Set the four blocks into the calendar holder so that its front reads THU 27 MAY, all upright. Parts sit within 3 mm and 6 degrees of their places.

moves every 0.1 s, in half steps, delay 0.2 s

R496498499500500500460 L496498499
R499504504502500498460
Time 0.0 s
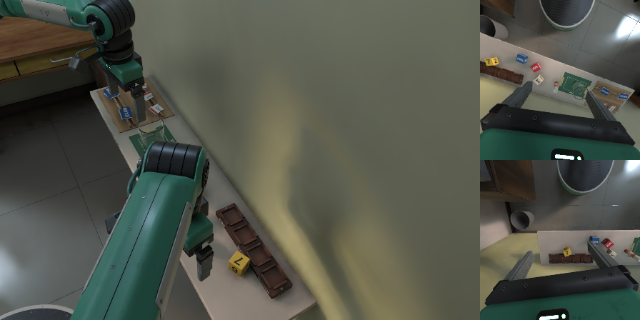C548 R486649331500600500434500575110e469584239 L446644418500600500435500576110e362602457

R505512509505498497460
R515532518511494492473
R528554530518492485500
R538574540525490480500
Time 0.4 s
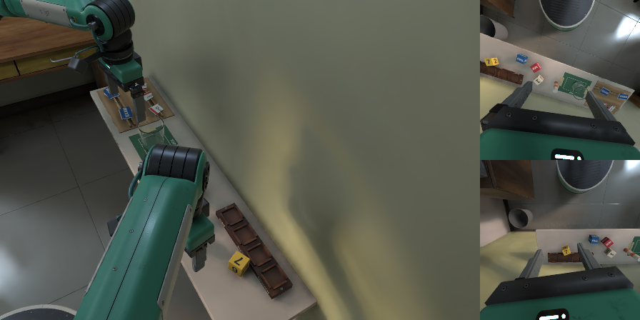C548 R487651332502600503433499574070e470585239 L446644418499600500435500576110e362602457

R544584547530490476500
R545588549530488474500
R547588550530488472500
R547588552530488472500e534546519
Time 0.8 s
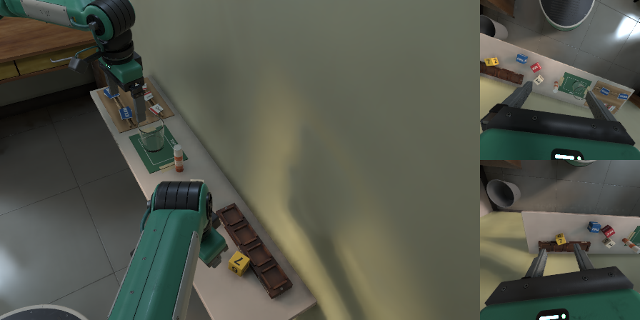C548 R496668341516596523427496568055e474592239 L446644418499600500435500576110e362602457

R547588552531488470500e537552524
R544584547528490472500e537556526
R538580544526490474500e538570528
R529566535521492479500
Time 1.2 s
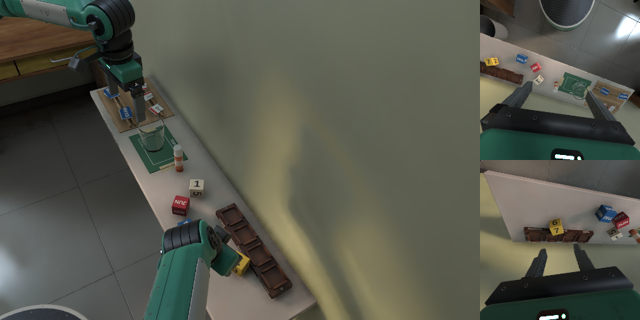C548 R507688353532584545421497561055e481601243 L446644418499600500435500576110e362602457

R519550523517494484500
R510530512e514530516
R503514505505500497500e507502519
R499502504e504494515
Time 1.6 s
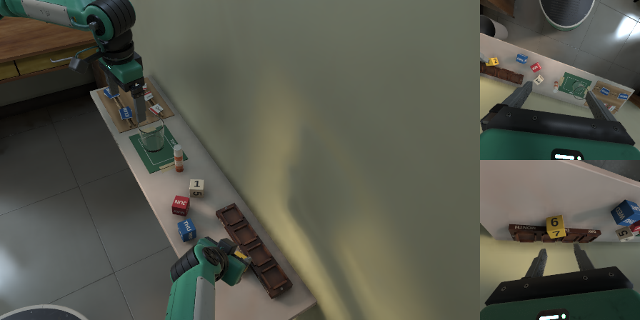C548 R514701359539572557418500557055e488615246 L446644418499600500435500576110e362602457

R498500502500500498500
R498498500
L498498500
hold
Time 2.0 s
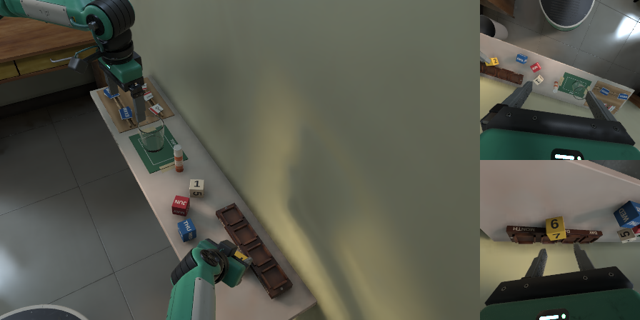C548 R514703360540571558418500557055e488615248 L446644418499600499435500576110e362602457

hold
hold
R494494499
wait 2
R498498502
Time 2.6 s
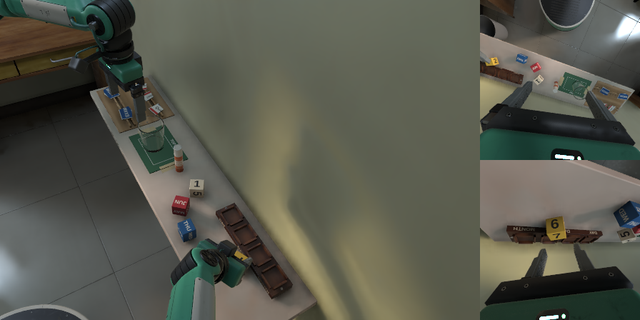C548 R514703360540571558418500557055e488615248 L446644418499600500435500576110e362602457

hold
R498500502
R502510502
R506524503
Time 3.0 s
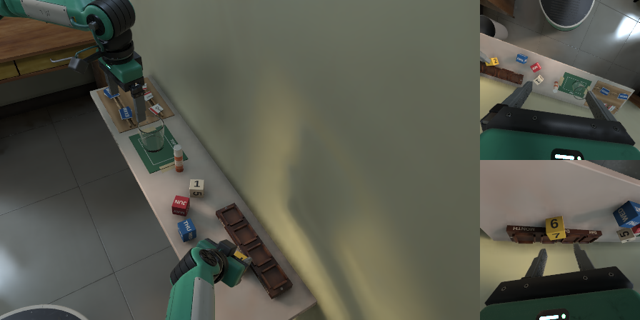C548 R514702360540571558418500557055e488615248 L446644418499600500435500576110e362602457

R506542503500500502500
R503550505
R500550502e514514530
R496544499500498498497e512496542
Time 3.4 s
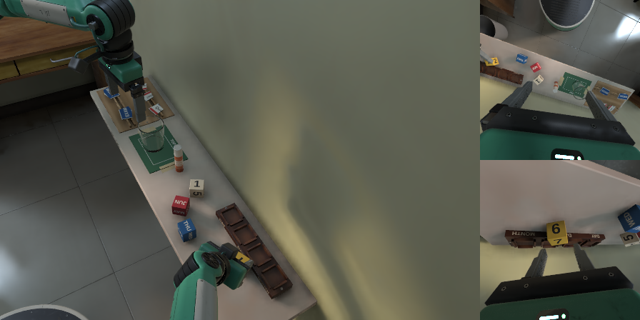C548 R515708361540571558418500557055e490618250 L446644418499600500435500576110e362602457

R496528499e509490536
R498512500500500500460e505494521
R498502500500502500460e504496517
R496500497500502500490
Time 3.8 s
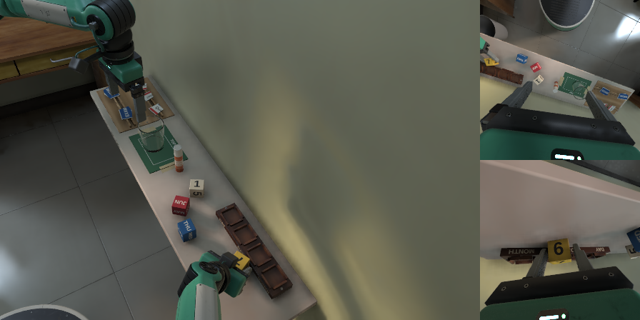C548 R515717361540571558417500556052e492619257 L446644418499600500435500576110e362602457

R496500497500500500490
R498498500500500502490 L498500500500498500460
R498492500 L501504496500492500460
R498480500 L503510492500484500471
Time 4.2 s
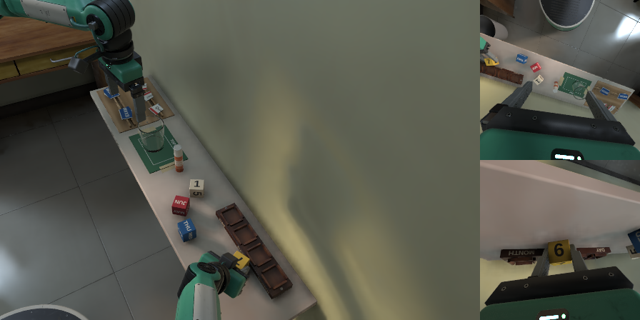C548 R516718361540570558418500557039e492619258 L446644418499600500435500576110e362602457

R498462500504506503500 L510522487500468502500
R500450502507514509500 L515534480497452504500
R504454503511526518500 L522542475497442506500
R505464505517538525500 L524544473499436506500
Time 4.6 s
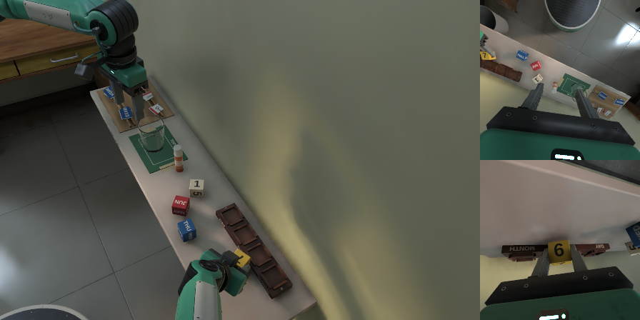C548 R516714361540571558419498558039e491616257 L448647417499600499425499566066e364602456

R505476505522546530500 L526548472501432506500e538506473
R507482505526550532500e503514496 L525548469501432506500
R507484505527552534500e503508507 L525546469501432506500
R507484505527554534500e502492514 L525546471503432507500
